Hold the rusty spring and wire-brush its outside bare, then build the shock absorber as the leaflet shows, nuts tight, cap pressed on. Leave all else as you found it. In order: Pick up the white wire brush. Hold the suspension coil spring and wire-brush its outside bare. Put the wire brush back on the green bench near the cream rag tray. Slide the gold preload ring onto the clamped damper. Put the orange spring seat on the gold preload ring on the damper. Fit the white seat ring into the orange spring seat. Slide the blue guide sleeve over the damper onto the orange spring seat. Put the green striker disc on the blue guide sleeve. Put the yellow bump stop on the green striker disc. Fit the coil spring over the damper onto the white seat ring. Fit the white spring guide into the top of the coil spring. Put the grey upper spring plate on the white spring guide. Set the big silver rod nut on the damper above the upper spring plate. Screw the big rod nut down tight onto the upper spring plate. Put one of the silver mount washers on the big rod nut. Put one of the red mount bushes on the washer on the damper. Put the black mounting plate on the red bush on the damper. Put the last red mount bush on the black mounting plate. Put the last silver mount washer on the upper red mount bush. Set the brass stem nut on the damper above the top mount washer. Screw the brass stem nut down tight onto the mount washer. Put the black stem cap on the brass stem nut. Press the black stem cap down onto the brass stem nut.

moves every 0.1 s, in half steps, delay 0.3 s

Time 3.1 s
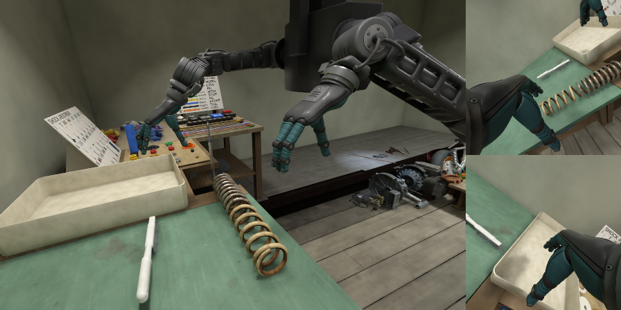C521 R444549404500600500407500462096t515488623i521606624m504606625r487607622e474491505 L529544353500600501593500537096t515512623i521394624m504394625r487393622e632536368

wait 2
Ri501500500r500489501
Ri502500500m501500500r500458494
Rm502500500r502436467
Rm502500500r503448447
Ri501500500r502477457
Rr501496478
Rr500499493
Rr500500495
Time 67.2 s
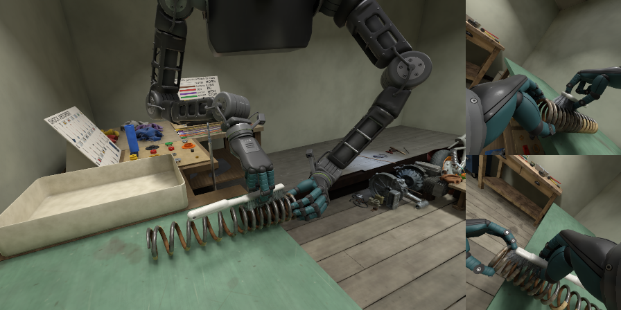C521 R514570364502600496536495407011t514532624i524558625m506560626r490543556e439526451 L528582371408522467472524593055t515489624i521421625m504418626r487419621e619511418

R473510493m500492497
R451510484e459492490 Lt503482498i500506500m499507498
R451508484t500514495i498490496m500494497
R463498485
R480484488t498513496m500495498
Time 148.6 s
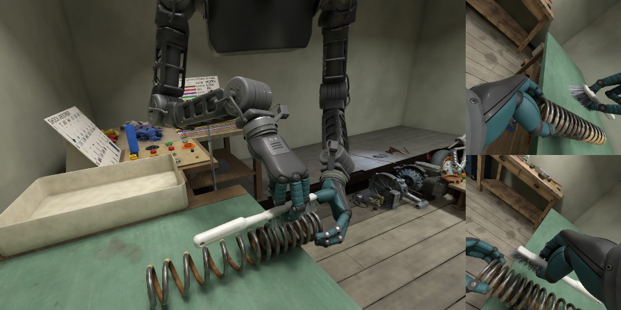C521 R518561335502600497540496408011t515533624i524559625m506559625r490543556e444527422 L533582350411523461455463581055t516489624i521419625m504418625r487419621e590529468

R503502494 L506502489531500512500e483502486
L504502490528500512500e496502482
L503502492521500507500t499484498r501503500e506502483
L503502494513500504500t499488499i500508499m500503500e509502489
L500500497t499496500i500503500m500501500r500501500
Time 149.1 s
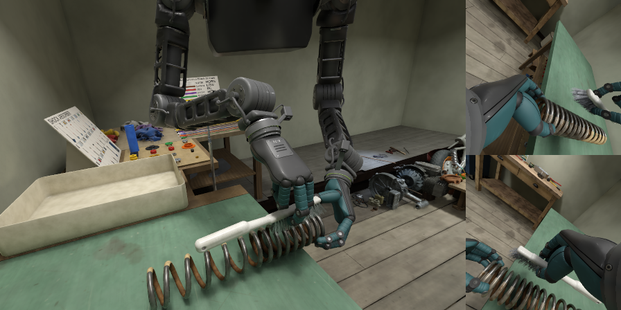C521 R519562332502600497539496408011t515533624i524559625m506559625r490543556e446527421 L534582348409523466459443571055t516488624i521419625m504418625r487419621e586529466

Lt500501500i500499500m500499500r500499500
L499500501500500500500t500503500i500497500m500497500r500497500
Lt500505500i500495500m500495500r500495500
Lt499515500i500485500m500485500r500485500
Lt499512500
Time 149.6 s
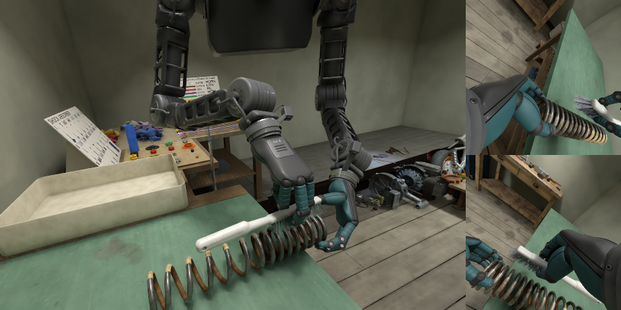C521 R519562332502600497539496408011t515533624i524559625m506559625r490543556e446527421 L535583347408523468461436566057t517490624i521417625m504417626r487418621e587530464

Li500492500m500492500r501491500
hold
hold
Li500501500
L501498499494500497500e514498497
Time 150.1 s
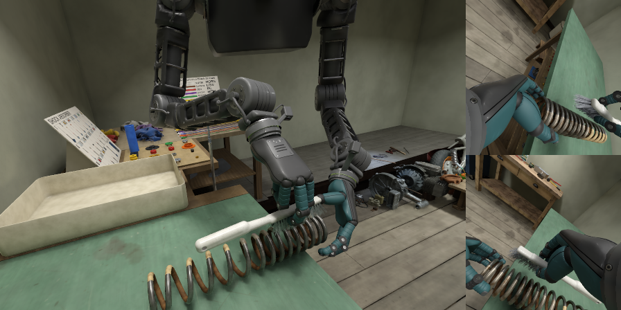C521 R519562332502600497539496408011t515533624i524559625m506559625r490543556e446527421 L534583347408523468461436566085t516503624i521403626m504403626r488403621e586530464

L500498500487502496500e530498496
L497500500477506491500e548496492
L497500500466508485500
L497498500456510484500
L496498501451510481500
L501502501445510478500
